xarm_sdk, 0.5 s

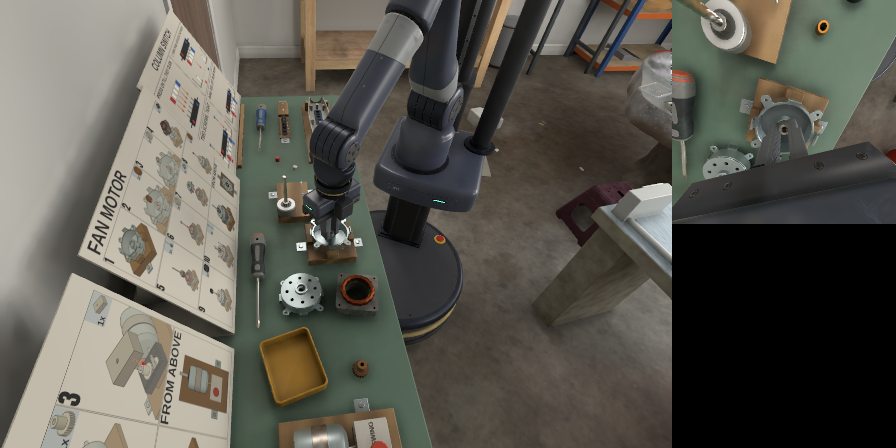R 455 -121 50, 0 0 -100, -88 47 0, 14. Base. Camera 946 46 652, -64 -20 -75, -35 93 5
arm.set_servo_cartesian([455.3, -120.7, 50.0, -180.0, 0.0, -118.0])
arm.set_gripper_position(106)
base.move(0.0, 0.0, 0.0)

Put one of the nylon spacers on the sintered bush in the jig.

arm.set_servo_cartesian([451.2, -119.3, 47.5, -180.2, 0.1, -117.9])
arm.set_gripper_position(0)
base.move(-0.1, 0.2, 0.0)
